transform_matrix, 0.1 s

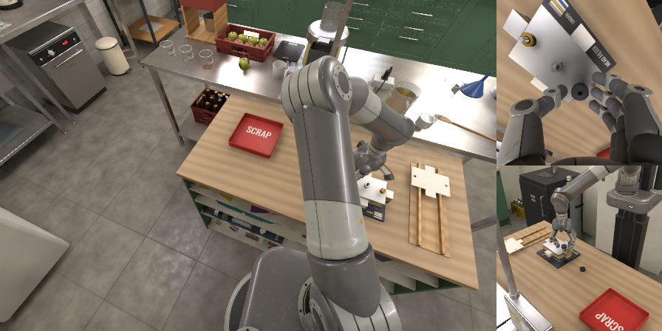R 554 -117 967, 0 0 -100, -58 82 0, 43, tips 0 -34 176, 30 31 178, 0 32 178, -30 31 178. Base. Camera 8 175 1730, 53 14 -83, 26 -97 0
matrix: -0.816 -0.578 0.004 0.554 -0.578 0.816 0.001 -0.117 -0.004 -0.001 -1.000 0.967; gripper: 0.043; thumb: 0.000 -0.034 0.176; index: 0.030 0.031 0.178; middle: 0.000 0.032 0.178; ring: -0.030 0.031 0.178
base: 0.000 0.000 0.000

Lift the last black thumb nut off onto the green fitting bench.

matrix: -0.812 -0.583 0.003 0.554 -0.583 0.812 0.000 -0.117 -0.003 -0.002 -1.000 0.967; gripper: 0.034; thumb: 0.000 -0.028 0.175; index: 0.030 0.026 0.178; middle: 0.000 0.024 0.178; ring: -0.030 0.026 0.178
